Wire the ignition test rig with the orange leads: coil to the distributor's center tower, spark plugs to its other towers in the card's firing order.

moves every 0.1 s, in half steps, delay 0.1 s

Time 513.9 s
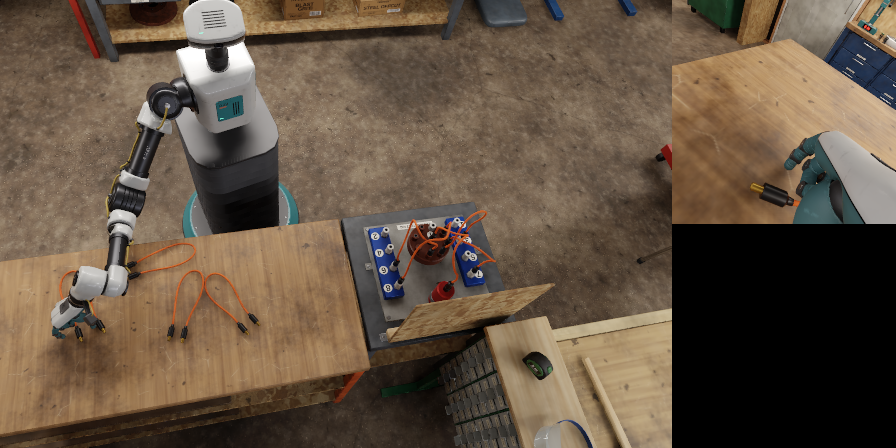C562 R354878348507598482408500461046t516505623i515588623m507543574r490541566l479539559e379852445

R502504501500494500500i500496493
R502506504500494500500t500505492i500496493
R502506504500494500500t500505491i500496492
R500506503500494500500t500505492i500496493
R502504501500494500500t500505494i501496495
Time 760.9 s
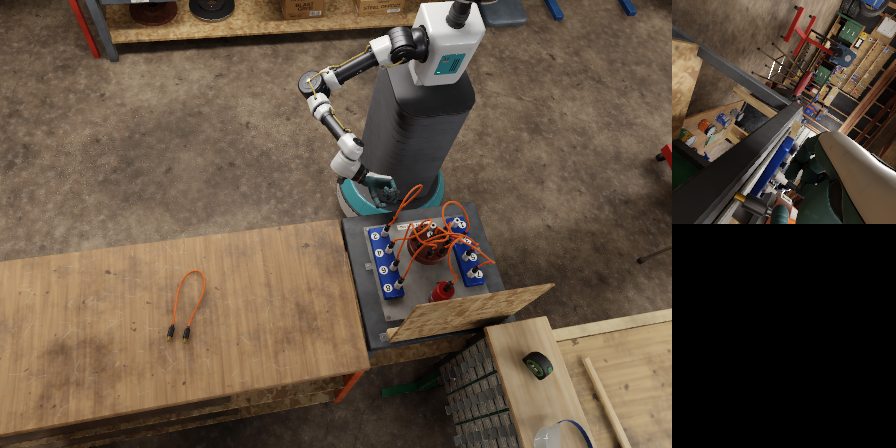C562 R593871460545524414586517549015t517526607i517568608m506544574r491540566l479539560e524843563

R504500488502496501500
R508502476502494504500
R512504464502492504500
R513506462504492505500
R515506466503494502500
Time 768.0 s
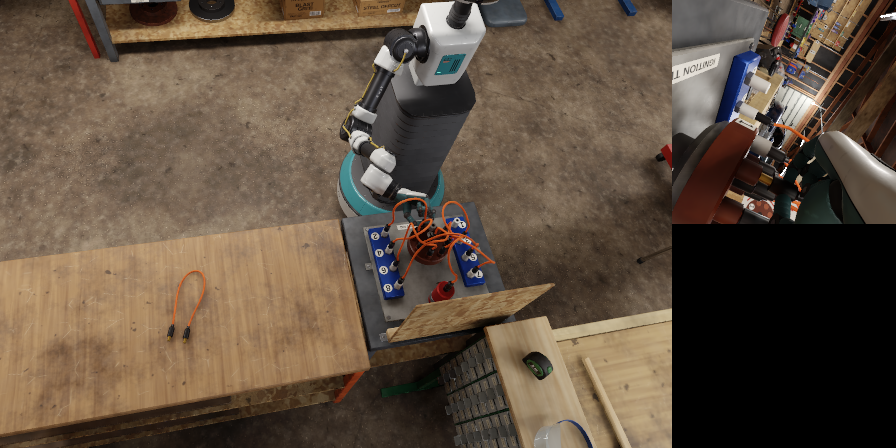C562 R614845429536520409593494536002t518536605i518560607m507545563r490543556l478542551e564866535

R500506503
hold
hold
hold
R500508500502500501500
R500514500
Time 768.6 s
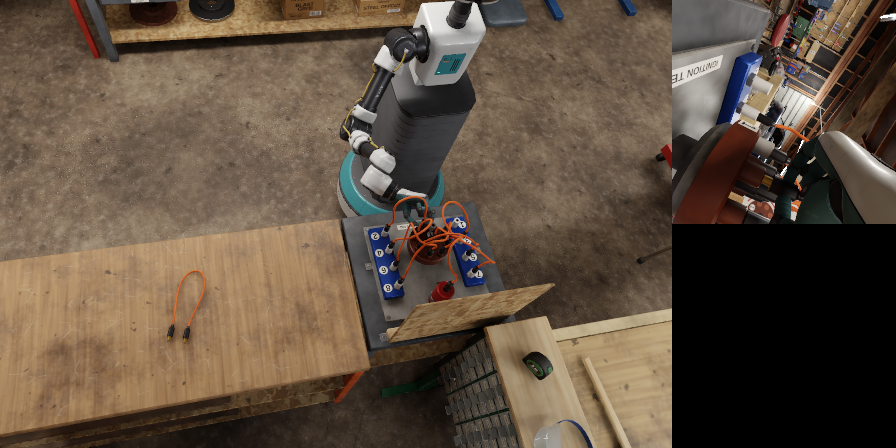C562 R614846429536520409593494536002t518536605i518560607m507545563r490543556l478542551e564866536

R500516500
R498516499503500502500
hold
R499510502
R499510502
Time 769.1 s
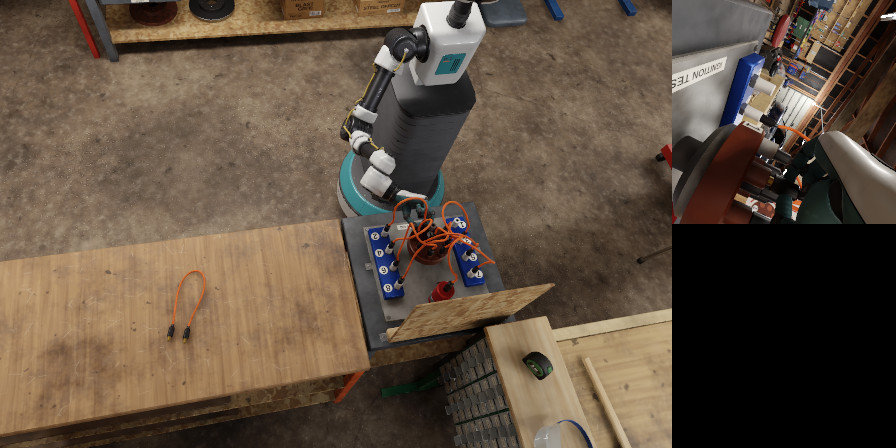C562 R614847429536521409593495536001t517536605i518560607m507545563r490543556l478542551e564866535

hold
hold
Rt506526483
R497514500
R497520500502500501500
R497526500
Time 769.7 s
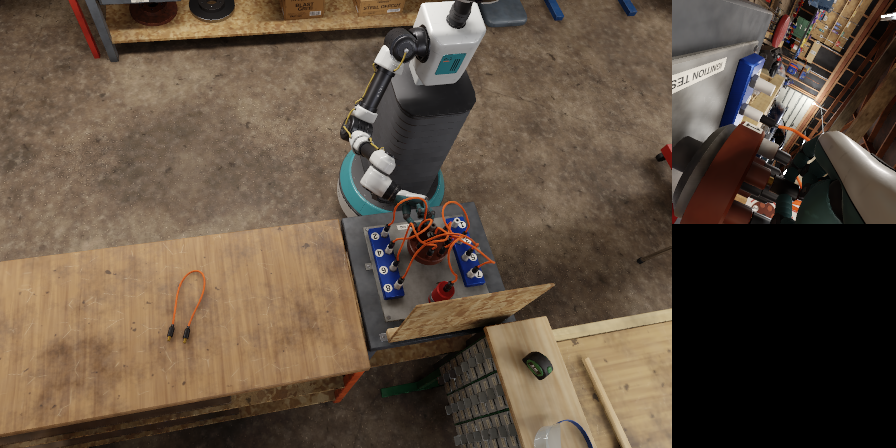C562 R614847429536521409593494536001t517537605i518561607m507545563r490543556l478542551e564866536

R496530499503500502500
R497530498t505526480i507470477
hold
hold
hold
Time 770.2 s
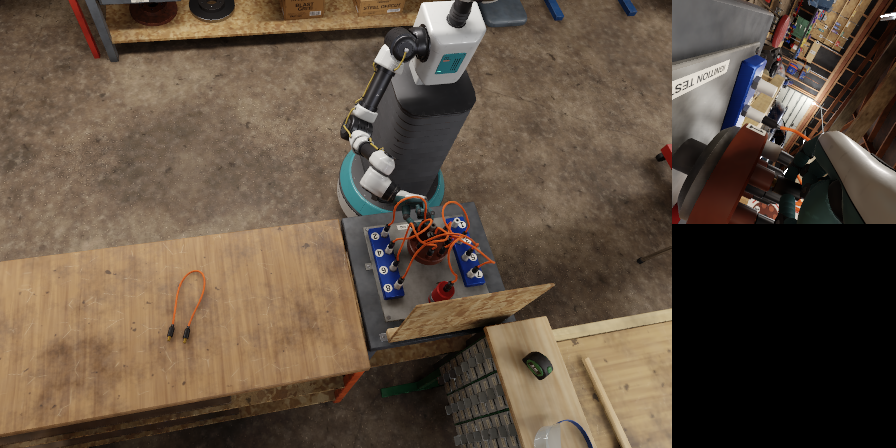C562 R614849429536521409593494536000t514538603i518562607m507545563r490543556l478542551e564866536

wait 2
R497528498503500502500
R497532498
R497536498
R497538498
hold
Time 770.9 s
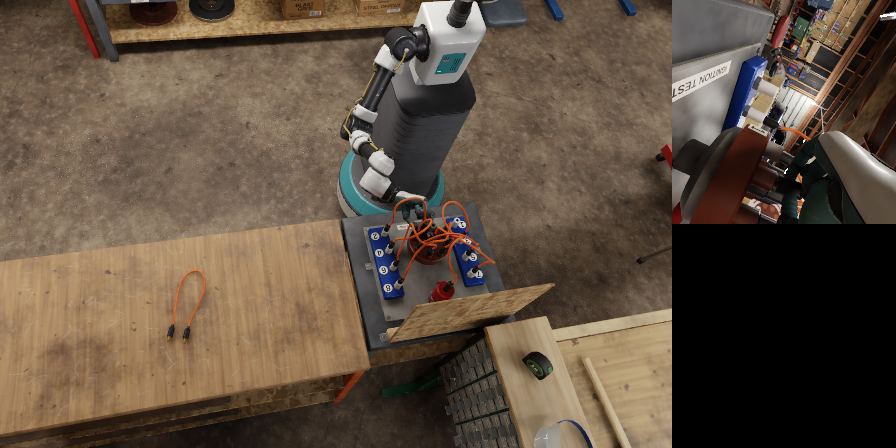C562 R614849429537521409593494536000t512539603i518563607m507545563r489543556l478542551e564866536

R497536498505500504500
hold
hold
hold
hold
R498520499
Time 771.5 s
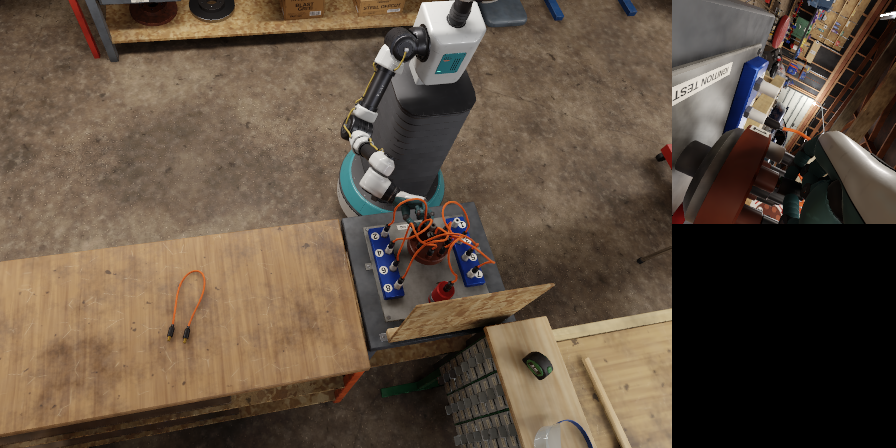C562 R614850429536522409593494536000t511539602i518563607m507545562r489543556l478542551e564866536

R500508500502500501500
R500494503
R502484504496500499500
R504484505
hold
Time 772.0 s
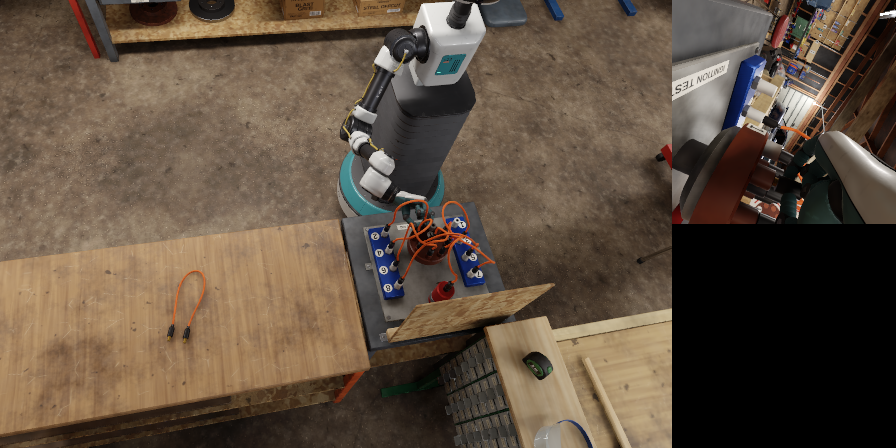C562 R614848429536522409593493536000t514539603i518563607m507545563r489543556l478542551e564866536

R502490507
hold
hold
hold
R504490505
hold
